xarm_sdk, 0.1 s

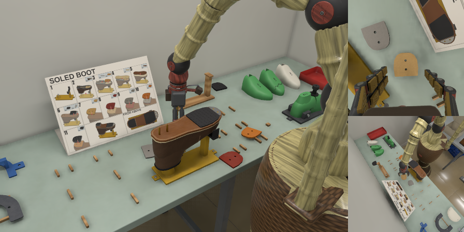R 592 95 58, 0 0 -100, 84 -54 0, 97. Base. Camera -251 759 835, 66 -50 -56, -60 -80 2
arm.set_servo_cartesian([591.9, 94.8, 58.4, 179.9, 0.2, 57.5])
arm.set_gripper_position(627)
base.move(0.0, 0.0, 0.0)

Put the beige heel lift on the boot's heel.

arm.set_servo_cartesian([590.9, 94.6, 46.9, 179.9, 0.1, 57.5])
base.move(0.1, 0.0, 0.0)
